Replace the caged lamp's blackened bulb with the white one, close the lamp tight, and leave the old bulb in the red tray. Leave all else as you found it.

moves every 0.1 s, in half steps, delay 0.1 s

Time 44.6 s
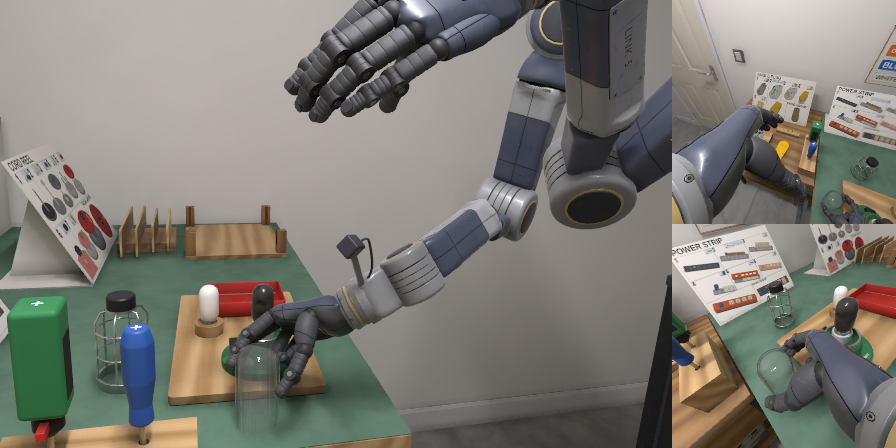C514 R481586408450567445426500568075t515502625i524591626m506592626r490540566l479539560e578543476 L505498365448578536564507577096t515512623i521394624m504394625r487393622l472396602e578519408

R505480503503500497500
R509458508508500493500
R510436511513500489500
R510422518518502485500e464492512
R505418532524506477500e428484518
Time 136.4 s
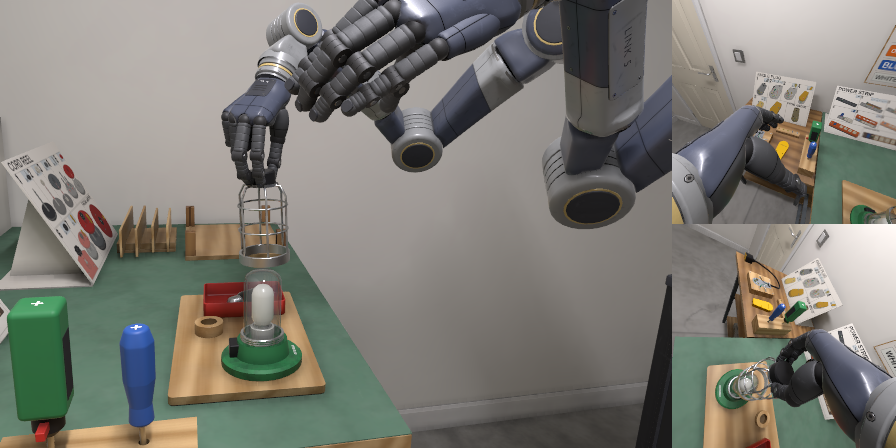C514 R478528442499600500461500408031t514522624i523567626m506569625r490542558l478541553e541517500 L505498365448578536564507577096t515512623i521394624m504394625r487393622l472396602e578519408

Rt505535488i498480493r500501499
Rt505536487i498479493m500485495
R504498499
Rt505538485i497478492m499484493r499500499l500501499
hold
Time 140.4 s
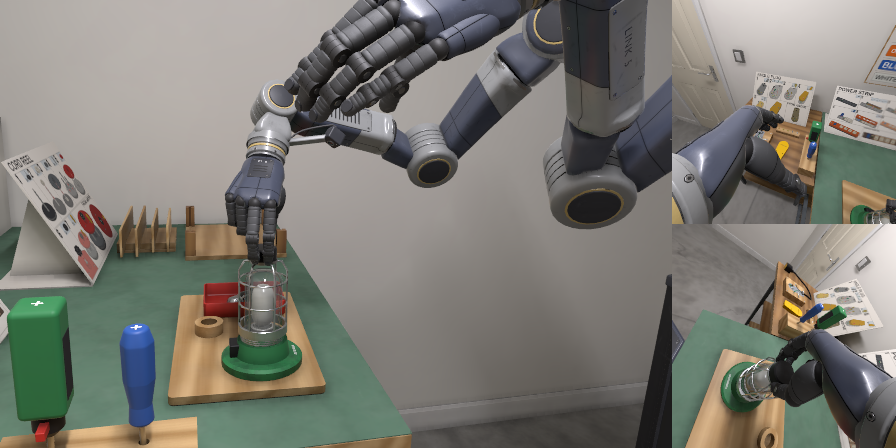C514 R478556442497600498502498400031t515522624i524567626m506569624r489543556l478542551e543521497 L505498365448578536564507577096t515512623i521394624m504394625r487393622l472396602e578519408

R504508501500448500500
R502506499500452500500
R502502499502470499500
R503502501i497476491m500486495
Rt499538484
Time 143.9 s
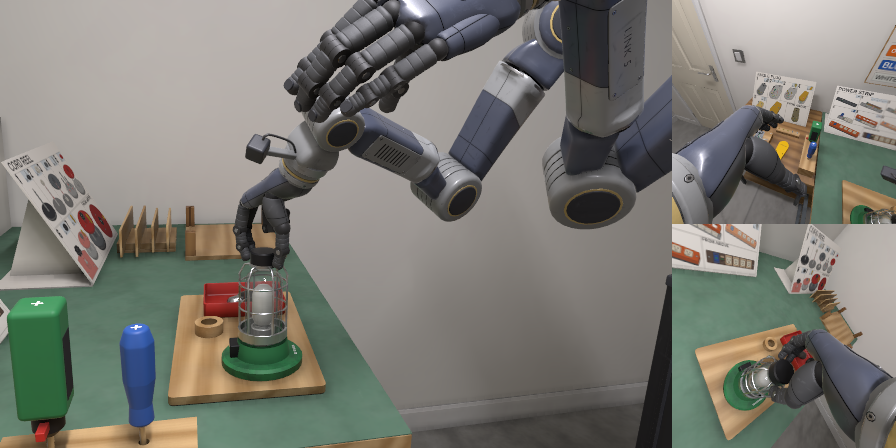C514 R478557441501600500425501566045t515517624i524576626m506578625r490541563l479538558e551534475 L505498365448578536564507577096t515512623i521394624m504394625r487393622l472396602e578519408

R504498501498402501500
R504498501498398501500l500501501
R502498499499398503500r500500501e529502541
R501498497499398503500
R502498499498398501500
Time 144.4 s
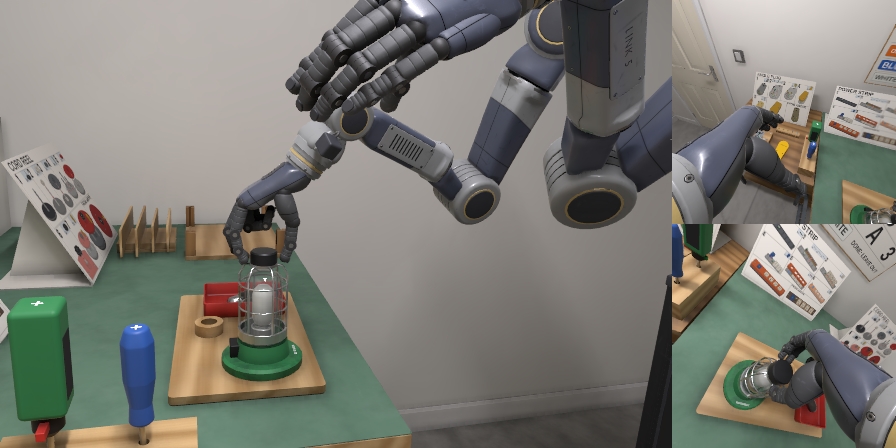C514 R478556442501600501401501484044t515517624i524576625m506576625r490541566l479539559e563537486 L505498365448578536564507577096t515512623i521394624m504394625r487393622l472396602e578519408

R500498500498398501500
R500498500498398501500
R502498499497398499500
R504498499497398499500
R502496499498398501500t500504500i500495500m500495500
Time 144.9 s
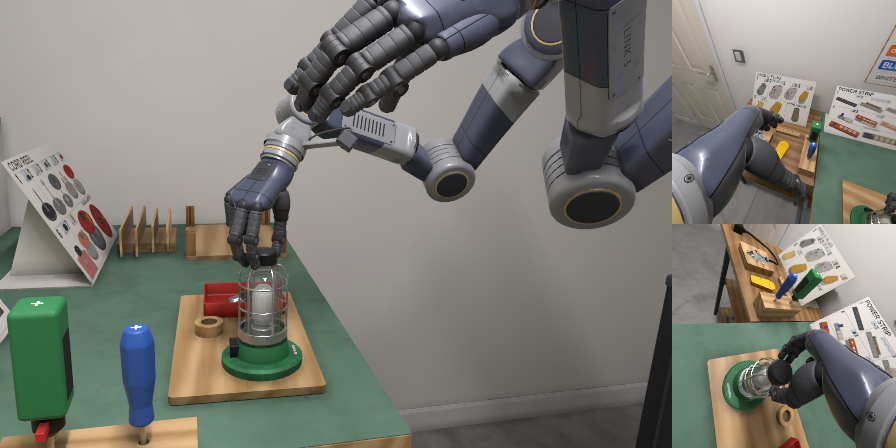C514 R478557442500600501458501409044t515517624i524576625m506576625r490541566l479539560e553528497 L505498365448578536564507577096t515512623i521394624m504394625r487393622l472396602e578519408

R503500497500398500500t500505500
R503502497500406500500i500495500m500495500
R503500497500442500500t500504500i500499500m500495500
R502500499500480500500t500499500m500495500
R504500501500496500500m500495500
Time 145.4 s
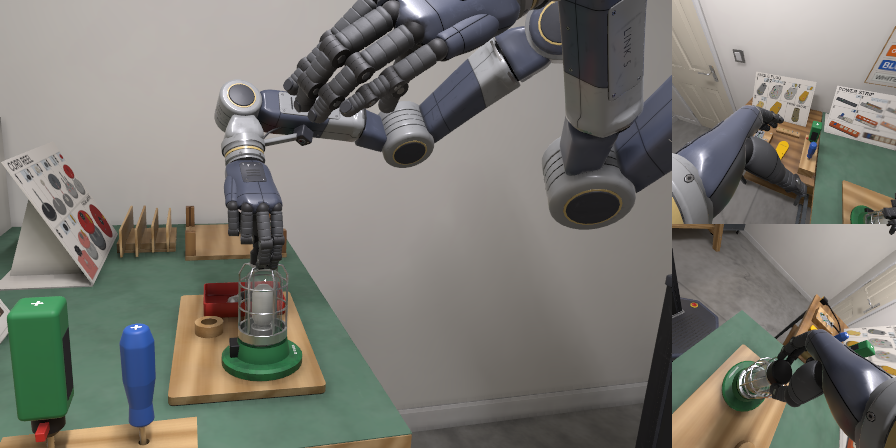C514 R478557441500600500538500407037t516520624i524573626m506570626r490541566l479539560e534514493 L505498365448578536564507577096t515512623i521394624m504394625r487393622l472396602e578520408

Rt500508499i500494499m500497499
R503500501500508500500t500511498m500497498r500500498l500500498e502498506
R503502501502544499500t500511498i499494499m500495498r500500497e530522521
R503502501502582499500t501511498i499493499m500494498l500500497
R503502501500598500500t501509499i499494499m500495499r500500498
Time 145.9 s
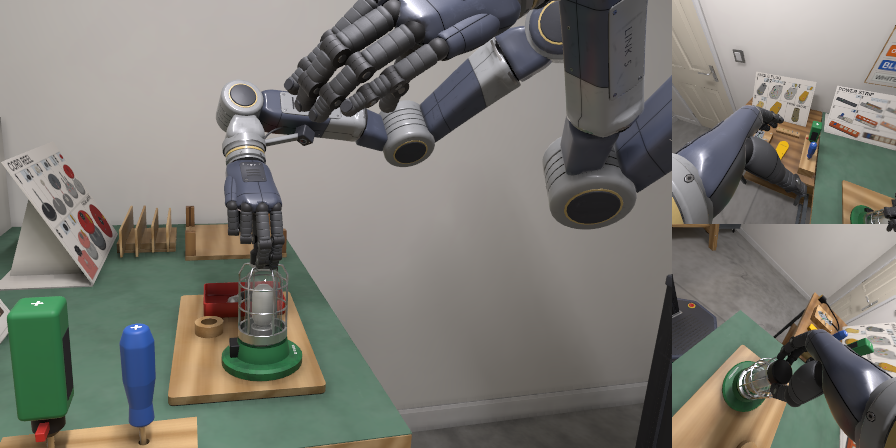C514 R478557441500600500518500402035t514521624i524573626m506569625r490541564l479539558e541519497 L505498365448578536564507577096t515512623i521394624m504394625r487393622l472396602e578520408

R502502499501602502500t502510499
R502502499503604501500t502511498i499493499m500494498
R504504499502604499500
R504504499502604499500t503512497i498492498m500493497r500501499
R504504499502604499500t503514497l500501499e540532461
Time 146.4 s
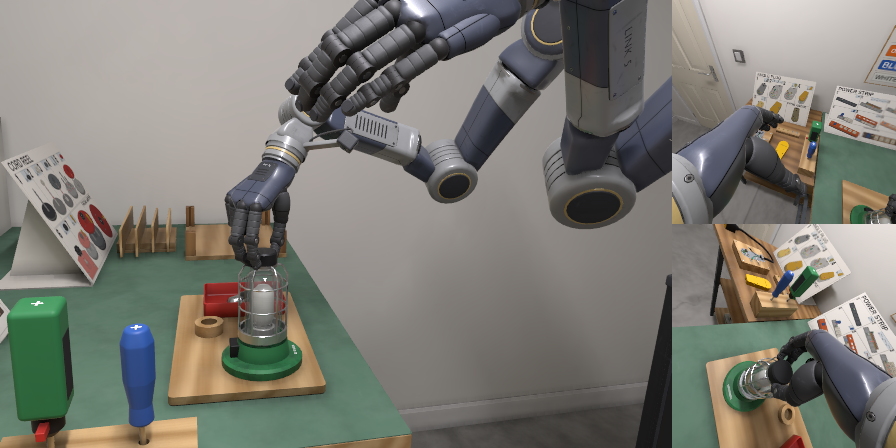C514 R478557442500600500437500422034t514521624i525573626m506569626r490540562l479539556e558532495 L505498365448578536564507577096t515512623i521394624m504394625r487393622l472396602e578519408

R503504497502604499500
R503502497502604499500t503516497i499490499m500492498
R504502499502604499500
R503504497502604499500t504518496i498490498m500492497r499500499
R503504497504604499500e438482460
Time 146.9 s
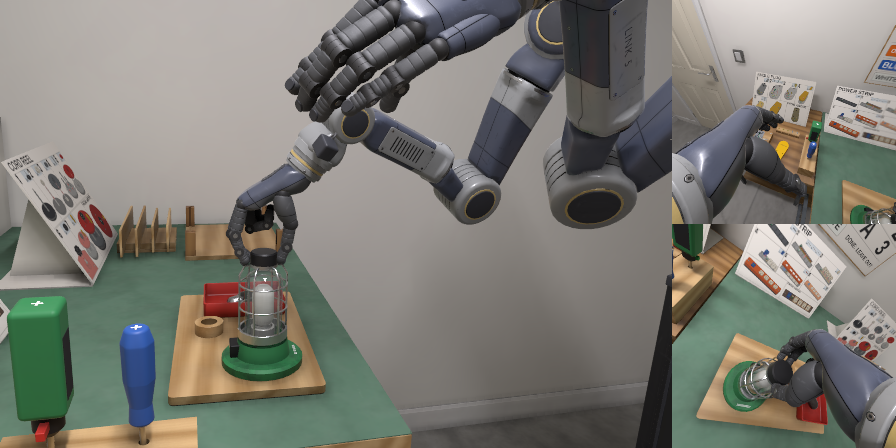C514 R478557442500600499400500508034t514521624i525572626m506569626r490541561l478540555e562537484 L505498365448578536564507577096t515512623i521394624m504394625r487393622l472396602e578519408

R503504497501596497500t503515497i499492498m500493497r500500499l500500499
R503502497501560497500t501505500i500497500m500498500r501500500l501500500
R503502497501522497500t500499500i501501500m500501500r501500501l500500501
Rt501498500i500502500m500502500r500500501l500500501
Rt501497500i500504500m500503500
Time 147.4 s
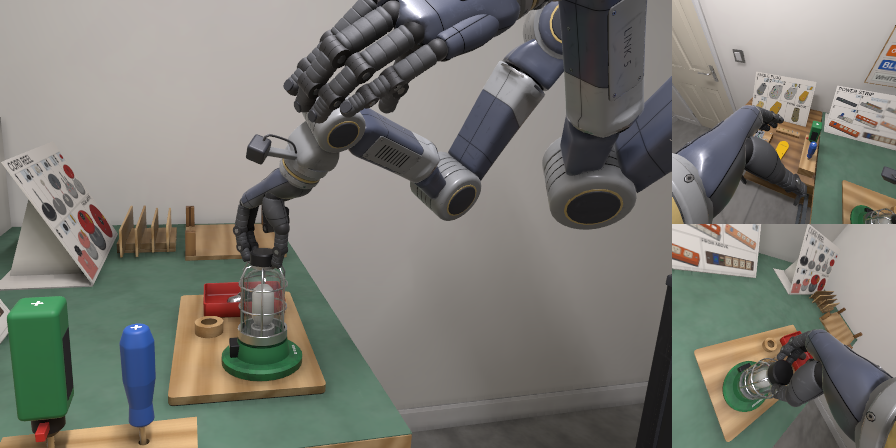C514 R478557442500600500426500567035t513521624i525572626m506570626r491541561l479540555e551534475 L505498365448578536564507577096t515512623i521394624m504394625r487393622l472396602e578520408

Rt501496500i500505500m500504500
Rt501498500i499504500m500506500r500500502l500500501
Rr500499503l501499502
R502498499t501500500i499501500m500502500r500499503l501499503
R502494499i499500500
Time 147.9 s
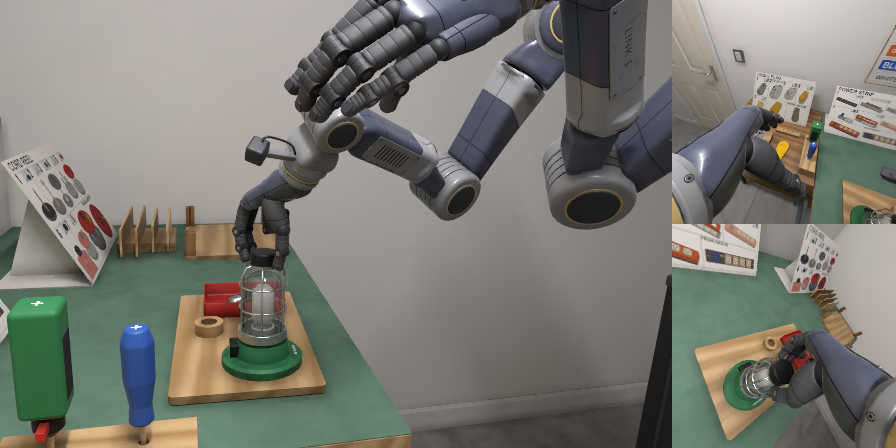C514 R478558441501600500426500567045t514517624i524578625m506577626r490541563l478540557e551534475 L505498365448578536564507577096t515512623i521394624m504394625r487393622l472396602e578519408

R502492499501494502500r500500502
R502494499500458500500i500499500
R504498501500418500500e548518543
R504500501498400501500
R504498499498398501500i500499500
